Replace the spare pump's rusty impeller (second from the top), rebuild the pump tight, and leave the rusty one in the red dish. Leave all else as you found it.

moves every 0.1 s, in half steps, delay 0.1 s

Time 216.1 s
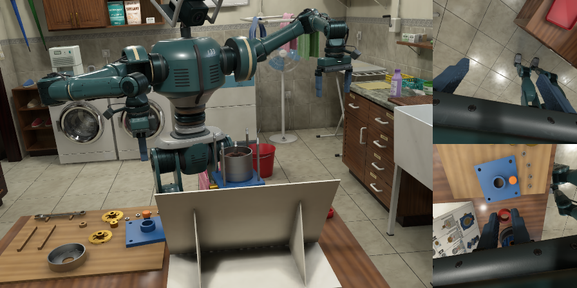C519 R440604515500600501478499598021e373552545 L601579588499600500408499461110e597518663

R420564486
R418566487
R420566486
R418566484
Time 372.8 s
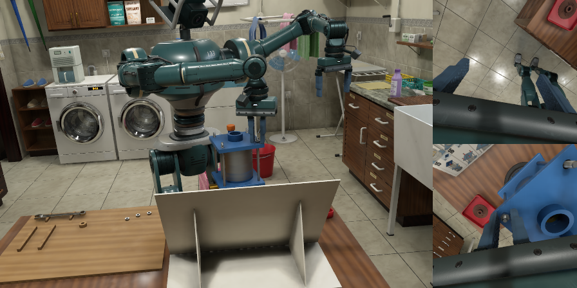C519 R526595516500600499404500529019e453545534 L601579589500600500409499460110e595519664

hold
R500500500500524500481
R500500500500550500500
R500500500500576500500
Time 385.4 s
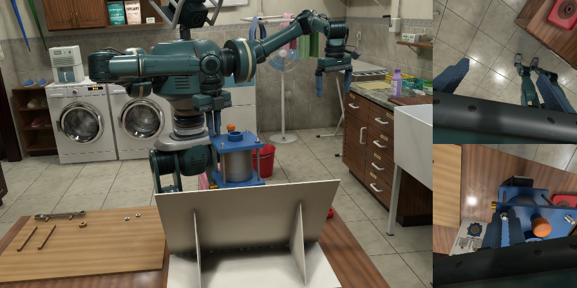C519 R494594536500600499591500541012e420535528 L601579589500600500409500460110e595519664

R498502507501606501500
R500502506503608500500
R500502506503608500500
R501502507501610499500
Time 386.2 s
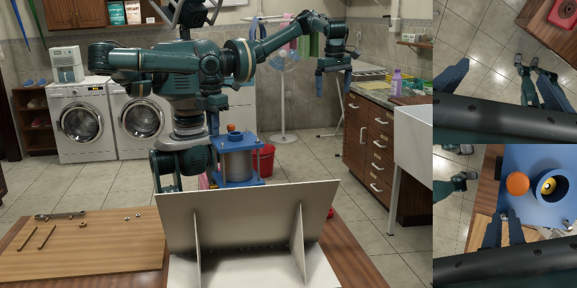C519 R494594536500600499557499418012e420529530 L601579589500600500409500460110e595519664

hold
R500500500500500500500
hold
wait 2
R503500503500474500510
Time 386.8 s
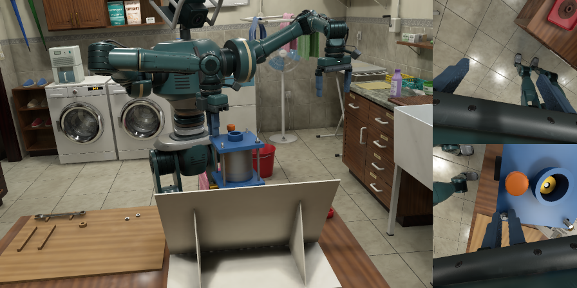C519 R494594536500600499556499417012e420529530 L601579589500600500409499460110e595519664

R503502506500446500507
R501502504500420500500
R500500500500402500500
R500500500500392500500
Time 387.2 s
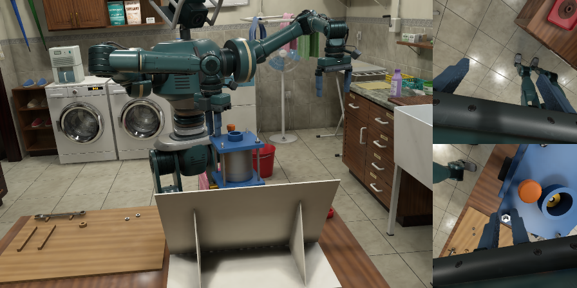C519 R494595537500600499582500443019e420531529 L601579589500600500409499460110e595519664

R500500500500390500500
R500500500500390500500
R500500500500390500500e499508499
R499500499500390500500
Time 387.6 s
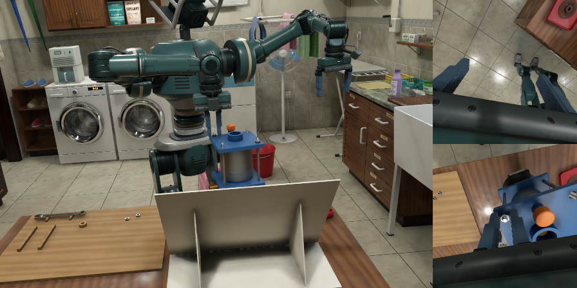C519 R494595537500600500598500522019e420535528 L601579589500600500409499460110e595519664

R499498499500388500500
R500500500500388500500
R500502500500388500500
R500500500499388499500e501508499
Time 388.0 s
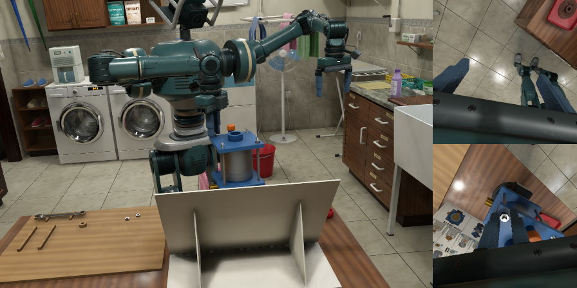C519 R494595537500600500550500587019e420537528 L601579589500600500409499460110e595519664

R500500500499390499500
R500500500500390500500
R500500500500388500500
R500500500500388500500e503502500
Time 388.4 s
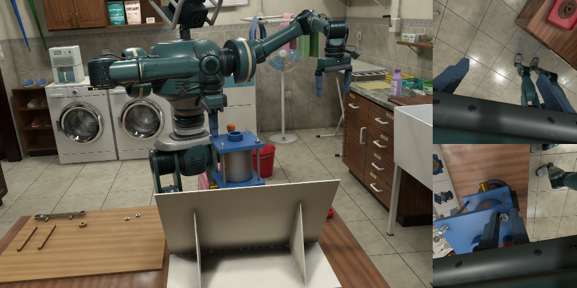C519 R494595537500600500469500595019e420540528 L601579589500600500409500460110e595519664

R500500500500390500500
R500500500500388500500
R500500500500390500500
R501500499500390500500
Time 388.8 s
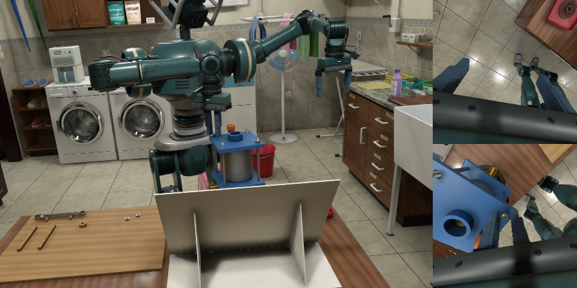C519 R494595537500600501409500541019e420541527 L601579589500600500409499460110e595519664

R500500500500390500500
R500500500499390499500
R500500500499390499500e500500500
R500500500499388501500
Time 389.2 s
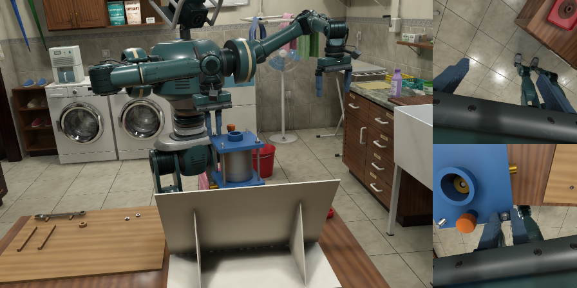C519 R494595537500600500408500460019e420544527 L601579589500600500409499460110e595519664

R500500500499396501500
R500500500500436500500
R499500499500478500500
hold
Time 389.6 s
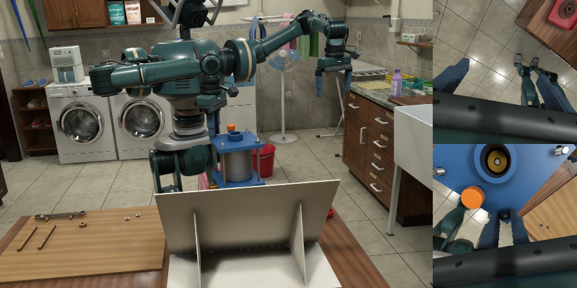C519 R494594537500600500456500410019e420544527 L601579589500600500409500460110e595519664

R500500500
R500500500500504500481
R500500500500524500500
R500500500500550500500
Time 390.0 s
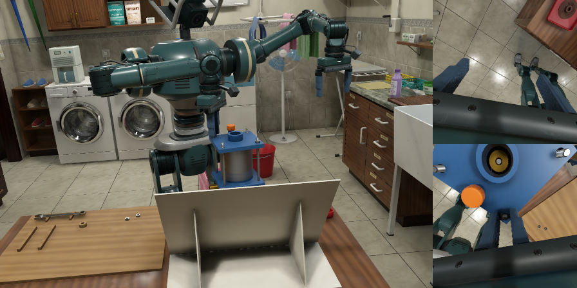C519 R494595537500600500456500410014e420544527 L601579589500600500409499460110e595519664

R501500501500578500500
R501500501500600500500
R501500501501608499500e499490501
R500500500501612499500
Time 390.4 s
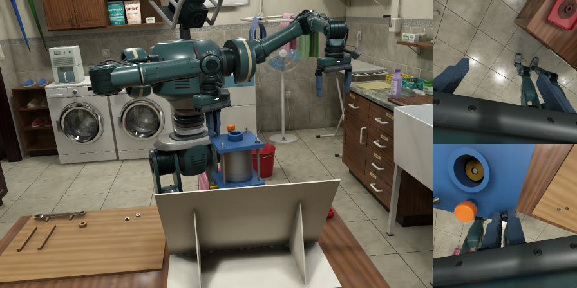C519 R494595537499600500416499446012e420544527 L601579589500600500409500460110e595519664

R500500500500610500500
R500500500500612500500
R500500500501612499500
R499500501500610500500
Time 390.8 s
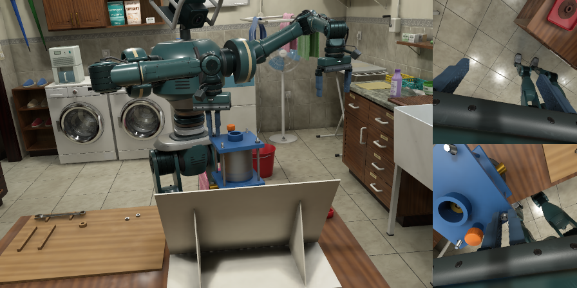C519 R494595537500600500404500527012e420542527 L601579589500600500409499460110e595519664

R499500501500610500500e499488501
R499500501500612500500
R499500501500610500500
R499500501500610500500
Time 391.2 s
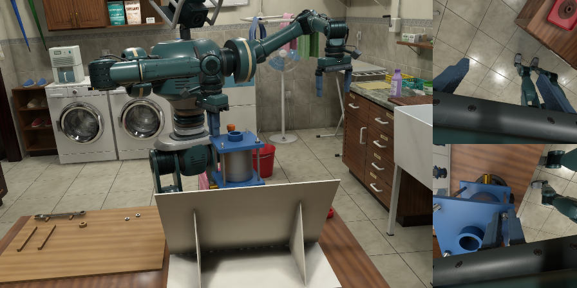C519 R494595537500600500455500589012e420540527 L601579589500600500409500460110e595519664

R499500501501612501500e500484503
R497500503501610501500
R499500504500610500500
R499500504500612500500
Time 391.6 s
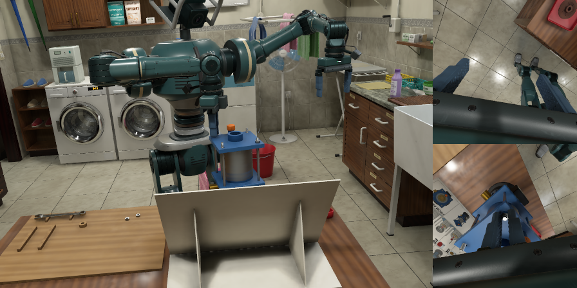C519 R494595537500600500536500593012e420537528 L601579589499600500409499460110e595519664

R499500504501612499500
R499500504503608500500
R499500504503610500500e501482504
R499500504501610501500
